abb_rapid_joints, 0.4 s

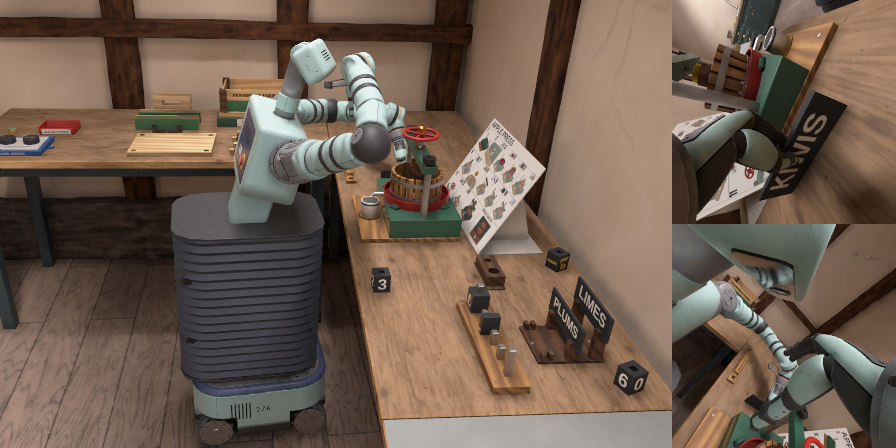R joints 130 90 -51 135 151 -60 30, 292 -61 1146, 8 31 -95, 22 92 32, 81, tips 12 -10 103, 17 88 105, 3 90 106. L joints 69 62 -43 110 114 -74 -32, 534 123 834, 33 -4 -94, 19 98 2, 1, tips 13 -32 105, 17 -46 105, 3 -46 106. Torso joints 123. Base. Camera -126 -1790 1689, 19 86 -47, 98 -20 3
T_ROB_R: MoveAbsJ [129.8,90.5,-50.7,135.1,151.1,-60.0,29.7], vmax, fine, tool0;
T_ROB_R: g_MoveTo 80.6;
T_ROB_R: Set_thumb [12.4,-10.5,103.2];
T_ROB_R: Set_index [17.5,88.0,104.6];
T_ROB_R: Set_middle [3.2,89.5,105.5];
T_ROB_L: MoveAbsJ [68.9,62.4,-43.4,109.5,114.3,-74.1,-32.1], vmax, fine, tool0;
T_ROB_L: g_MoveTo 1.0;
T_ROB_L: Set_thumb [12.8,-32.4,104.9];
T_ROB_L: Set_index [17.1,-46.2,105.1];
T_ROB_L: Set_middle [3.2,-45.6,105.6];
Set_torso [123.3];
Set_base [0.0,0.0,0.0];

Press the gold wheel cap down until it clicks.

T_ROB_R: Set_thumb [12.5,-10.0,103.5];
T_ROB_R: Set_index [17.6,89.3,104.1];
T_ROB_R: Set_middle [3.3,89.1,105.2];
T_ROB_L: MoveAbsJ [68.4,62.2,-43.4,109.5,113.9,-73.7,-32.5], vmax, fine, tool0;
T_ROB_L: g_MoveTo 0.4;
T_ROB_L: Set_thumb [13.2,-47.4,99.7];
T_ROB_L: Set_index [16.9,-36.0,100.6];
T_ROB_L: Set_middle [3.7,-40.3,103.2];
